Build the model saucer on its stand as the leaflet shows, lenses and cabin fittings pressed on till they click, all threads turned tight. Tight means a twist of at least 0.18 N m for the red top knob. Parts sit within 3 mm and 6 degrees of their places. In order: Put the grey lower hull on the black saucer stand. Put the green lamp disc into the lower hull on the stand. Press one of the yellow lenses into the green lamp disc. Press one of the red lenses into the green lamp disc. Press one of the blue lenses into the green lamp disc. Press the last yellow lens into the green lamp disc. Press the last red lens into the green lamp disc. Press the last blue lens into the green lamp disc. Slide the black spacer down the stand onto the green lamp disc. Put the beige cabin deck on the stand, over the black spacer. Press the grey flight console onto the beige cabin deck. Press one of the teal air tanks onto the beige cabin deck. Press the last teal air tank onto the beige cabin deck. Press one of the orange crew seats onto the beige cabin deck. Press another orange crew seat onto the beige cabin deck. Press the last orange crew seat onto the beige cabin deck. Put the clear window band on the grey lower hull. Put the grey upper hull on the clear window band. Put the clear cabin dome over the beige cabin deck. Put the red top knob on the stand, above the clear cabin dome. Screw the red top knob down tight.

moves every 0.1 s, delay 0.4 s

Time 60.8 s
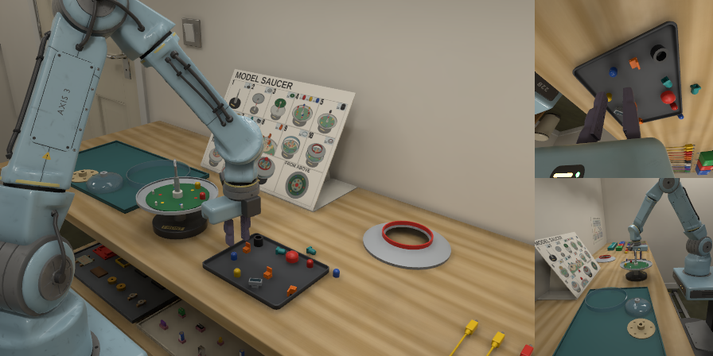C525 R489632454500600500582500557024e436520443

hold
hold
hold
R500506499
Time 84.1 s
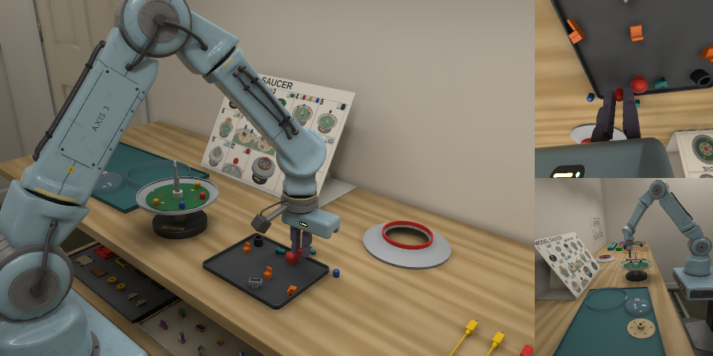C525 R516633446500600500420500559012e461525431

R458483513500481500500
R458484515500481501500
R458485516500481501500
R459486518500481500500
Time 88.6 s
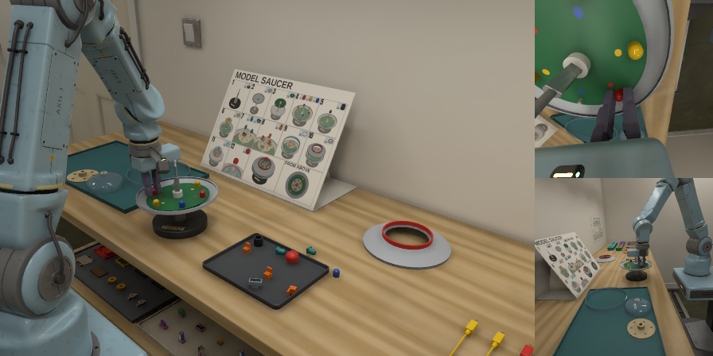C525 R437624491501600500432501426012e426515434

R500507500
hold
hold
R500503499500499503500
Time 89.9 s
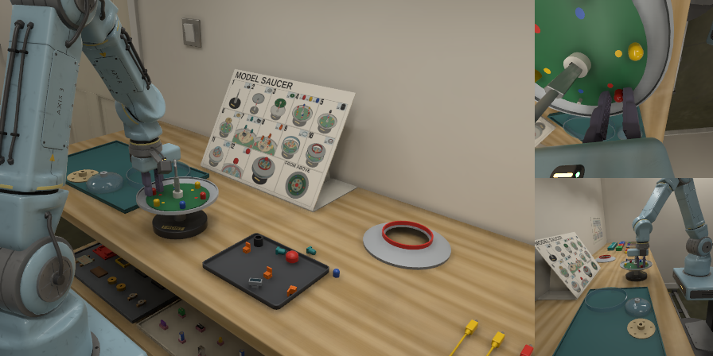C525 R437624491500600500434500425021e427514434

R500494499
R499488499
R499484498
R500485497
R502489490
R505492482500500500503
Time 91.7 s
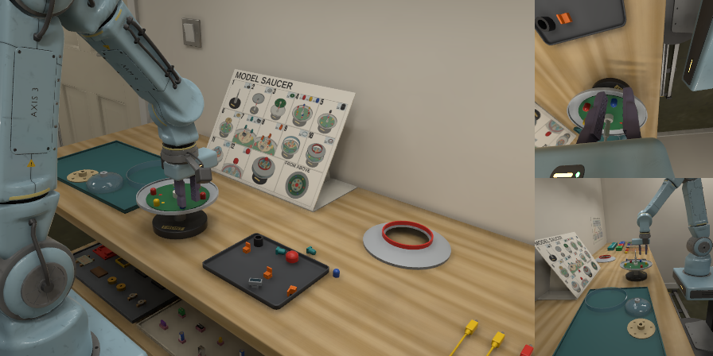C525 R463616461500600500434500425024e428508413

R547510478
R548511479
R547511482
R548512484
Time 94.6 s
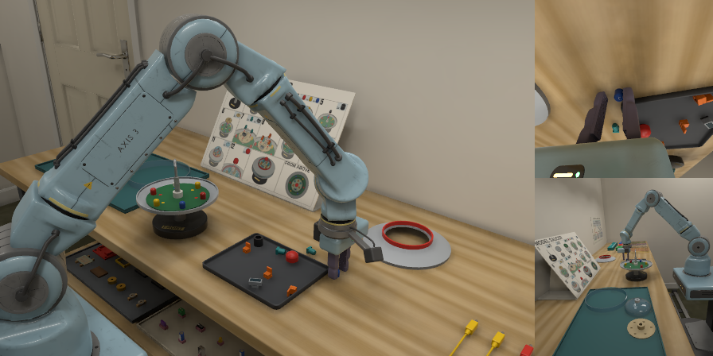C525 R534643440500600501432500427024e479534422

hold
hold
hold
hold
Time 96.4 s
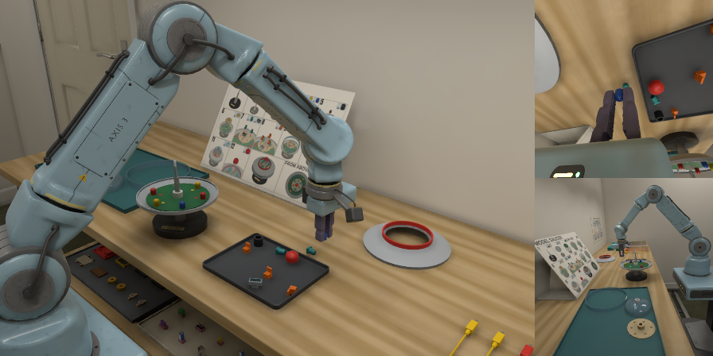C525 R528631457500600501426500433012e469529429

R461488532500506500500
R459489531499506500500
R458489530500506500500
R458490528500506500500
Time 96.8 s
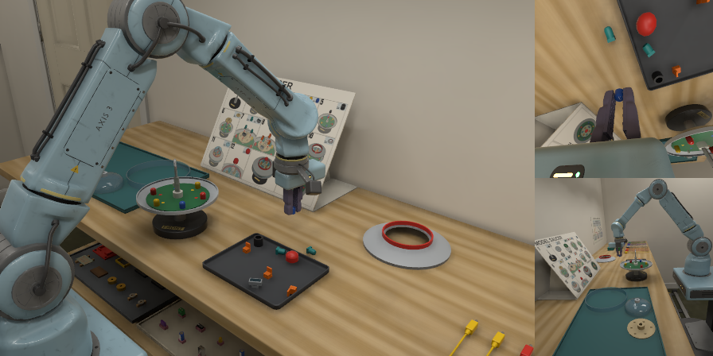C525 R512624473499600501420500440012e458525436

R458491527500507501500
R456492526500507501500
R455494525500506500500e474497507
R453495523500506500500e473497507
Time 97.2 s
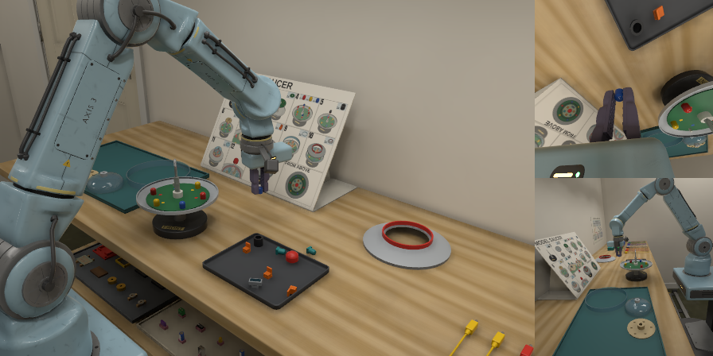C525 R497620485500600500415500447012e446522439

R452497520500506500500
R454500515500506500500
R457507509500506500500
R462511502500505500500
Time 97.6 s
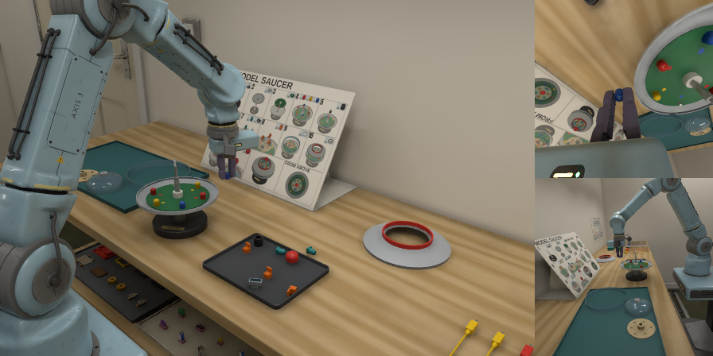C525 R478616496499600500410499456012e436520442

R471510497500504501500
R481508496500503501500
R490506497
R495503499
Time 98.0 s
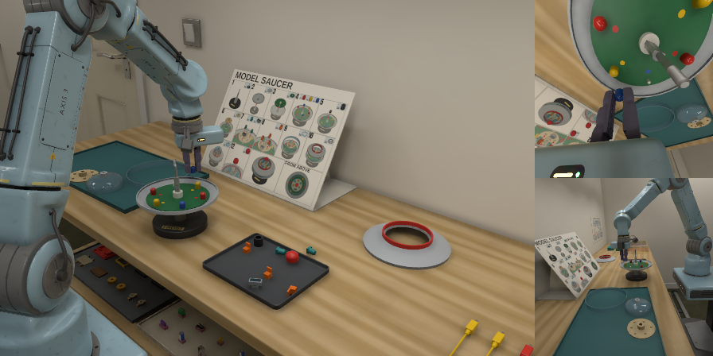C525 R456616504500600500406500465012e426519443

R498501499
hold
R500500500
hold
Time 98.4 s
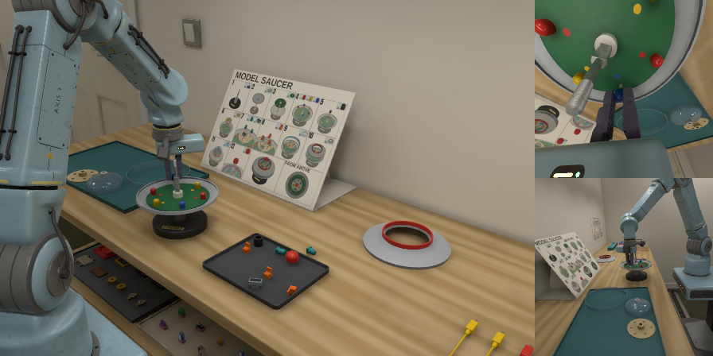C525 R447620502499600500405499470012e423518443

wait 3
R501500500497501498500
R502500500492501497500
R501502500491500497500
R501504500
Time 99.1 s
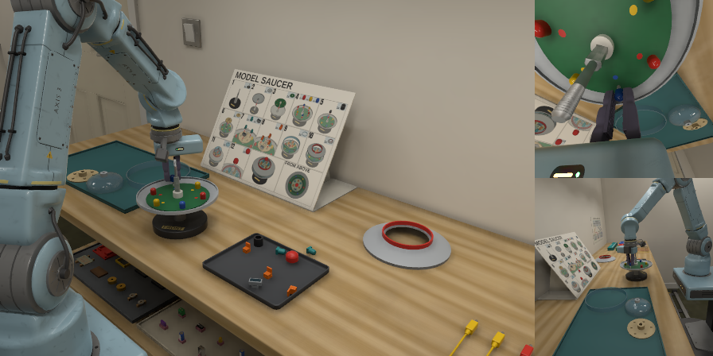C525 R446620502499600500405499470012e423518443

R500505499
R500505499
R500505500
R500506500
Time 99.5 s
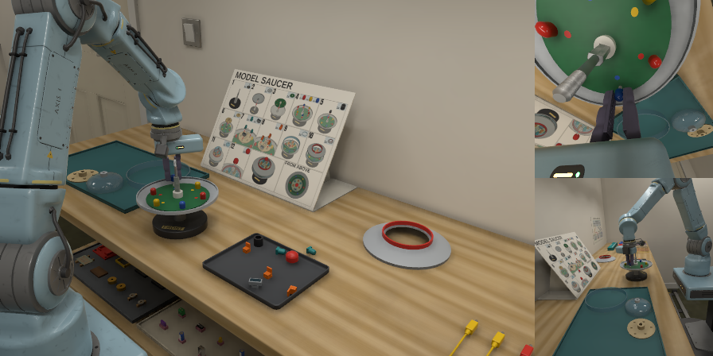C525 R447620502502600493404500471012e421520446

hold
R501498499
hold
hold
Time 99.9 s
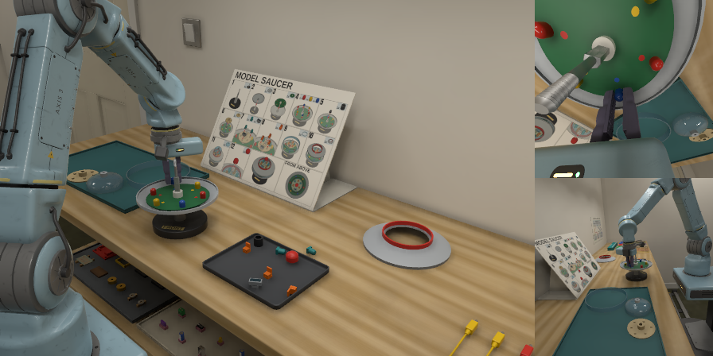C525 R446622502503600491405500470012e421520447

hold
R500500499
hold
R500498499
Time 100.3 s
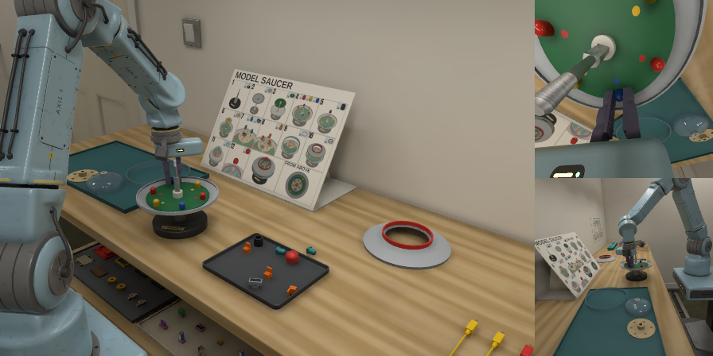C525 R446622502503600491405500470012e421520447

R500495500
R500494500
R500495501
R500497501
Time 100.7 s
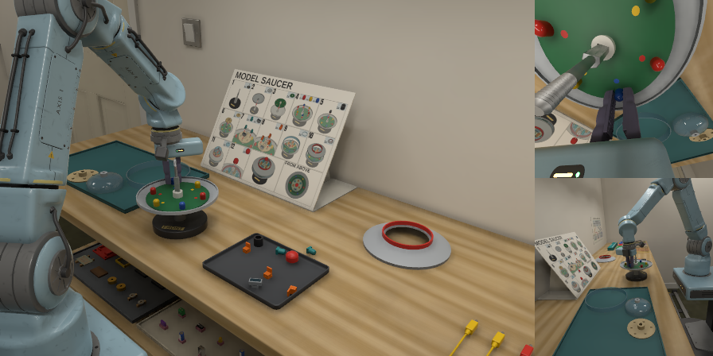C525 R446622502503600491405500470012e421520447

hold
R500499500
hold
hold
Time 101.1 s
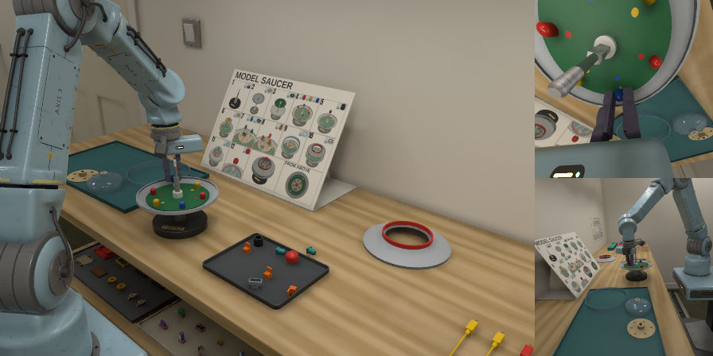C525 R446620502503600491405500470012e421520446

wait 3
R500501499501500500500
R500501498502500501500
R500502498502500501500
R500504499
R499505500
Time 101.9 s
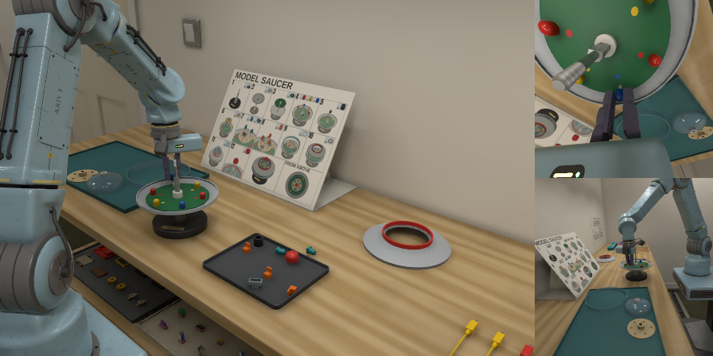C525 R446620503503600491405500470012e421520446

R500505500
R500505500
R500505500
R500500500
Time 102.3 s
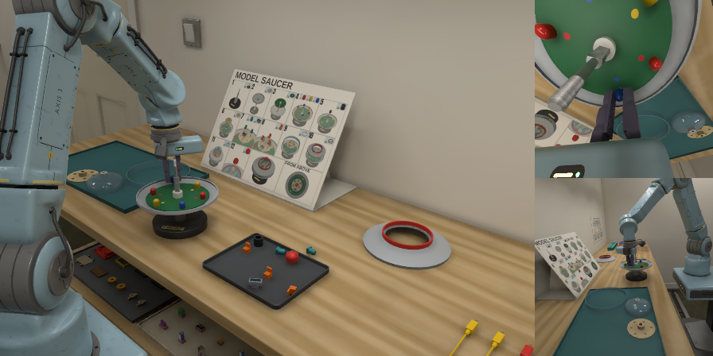C525 R446621502502600493405500470012e422519445

hold
hold
hold
hold
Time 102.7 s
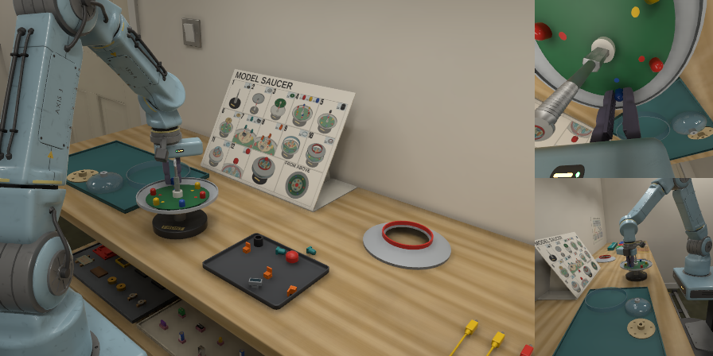C525 R446622502502600493405500470012e422520446

hold
R500498500
R500495500
R500494501
R500496501
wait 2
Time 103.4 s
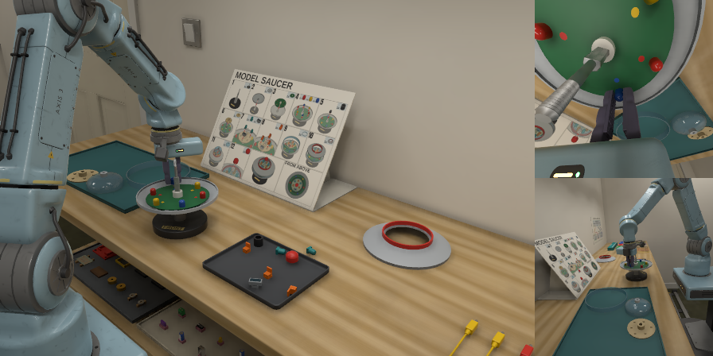C525 R446622502502600493405500470012e422520446

hold
hold
hold
hold
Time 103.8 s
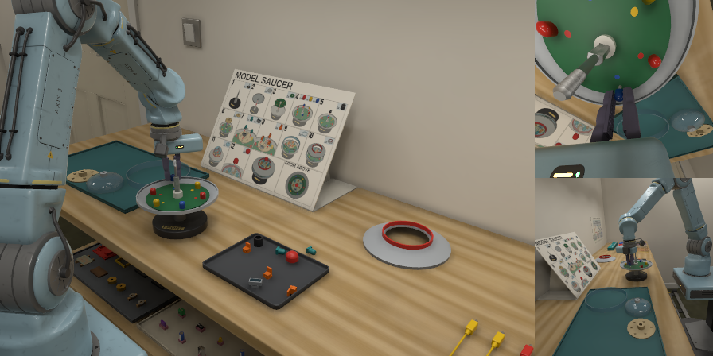C525 R446620502502600493405500470012e422519445

hold
R500500499501500500500
R500501498502500501500
R500502498
R500504500
R500505501
R500505500
R500505500
R500505500
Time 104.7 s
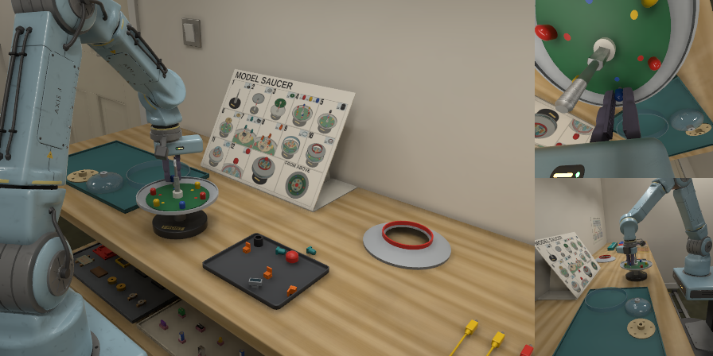C525 R446620502501600495405499470012e422519444

R500500500
hold
hold
hold
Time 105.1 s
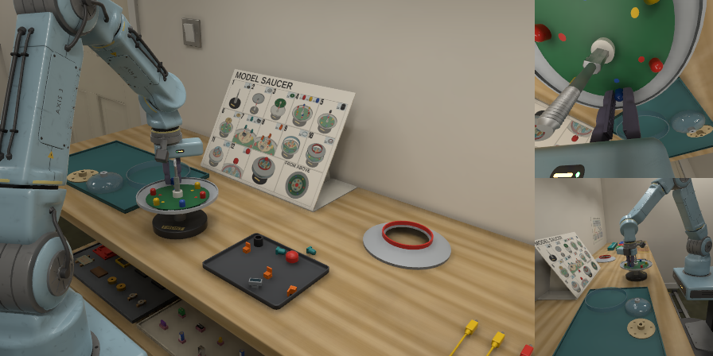C525 R446622502501600495405500470012e422519445

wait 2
R500498500
R500495500
R500494500
R499496500
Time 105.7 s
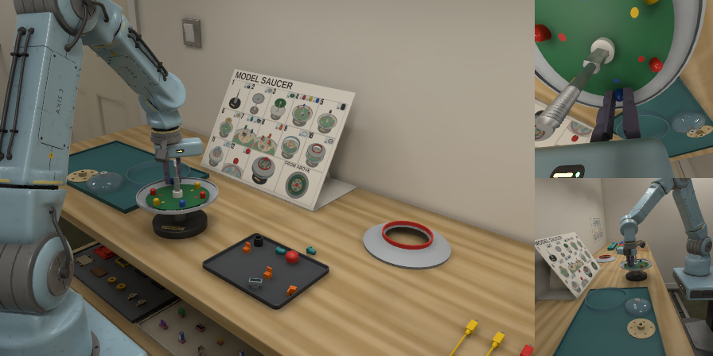C525 R446622502501600495405499470012e422519445

hold
hold
hold
hold
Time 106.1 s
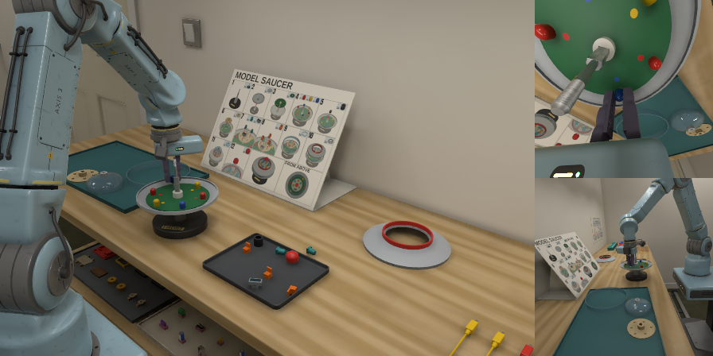C525 R446620502501600495405499470012e422519444

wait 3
R501500500501500500500
R501501500502500500500
hold
R500501500501500500500
hold
hold
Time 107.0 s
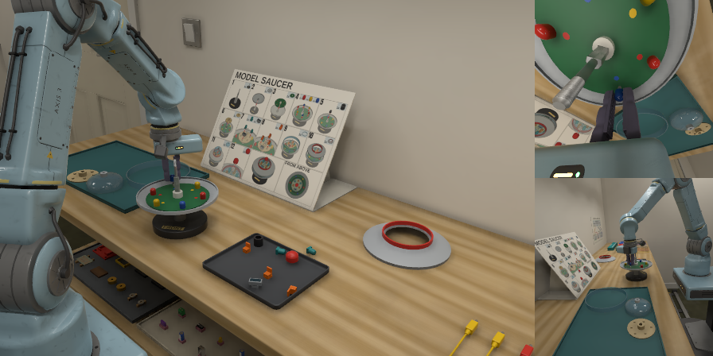C525 R446620502501600495405500470012e422519444

hold
R500501500
R500502500
R500503500
